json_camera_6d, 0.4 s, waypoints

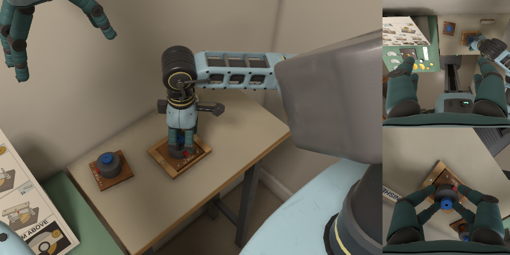R -16 25 876, 4 63 78, -13 78 -62, 39, tips 18 -28 131, 19 28 131, -19 19 128, -19 -19 128. L -181 -116 509, 4 62 78, 78 -50 36, 112, tips 19 66 131, 19 -66 131, -19 -66 131, -19 66 131. Base. Camera 765, -4 -62 -78
{"right": {"position": [-0.016, 0.025, 0.876], "rotation": [0.990, 0.080, -0.114, -0.134, 0.776, -0.617], "gripper": 0.039, "thumb": [0.018, -0.028, 0.131], "index": [0.019, 0.028, 0.131], "middle": [-0.019, 0.019, 0.128], "ring": [-0.019, -0.019, 0.128]}, "left": {"position": [-0.181, -0.116, 0.509], "rotation": [-0.620, -0.598, 0.509, 0.784, -0.503, 0.364], "gripper": 0.112, "thumb": [0.019, 0.066, 0.131], "index": [0.019, -0.066, 0.131], "middle": [-0.019, -0.066, 0.131], "ring": [-0.019, 0.066, 0.131]}, "base": [0.000, 0.000, 0.000]}

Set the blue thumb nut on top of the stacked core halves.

{"right": {"position": [-0.027, 0.021, 0.878], "rotation": [0.560, -0.661, 0.499, 0.828, 0.419, -0.373], "gripper": 0.039, "thumb": [0.018, -0.028, 0.131], "index": [0.019, 0.028, 0.131], "middle": [-0.019, 0.021, 0.130], "ring": [-0.019, -0.021, 0.130]}, "left": {"position": [-0.181, -0.115, 0.509], "rotation": [-0.620, -0.597, 0.509, 0.784, -0.503, 0.365], "gripper": 0.112, "thumb": [0.019, 0.066, 0.131], "index": [0.019, -0.066, 0.131], "middle": [-0.019, -0.066, 0.131], "ring": [-0.019, 0.066, 0.131]}, "base": [0.000, 0.000, 0.000]}
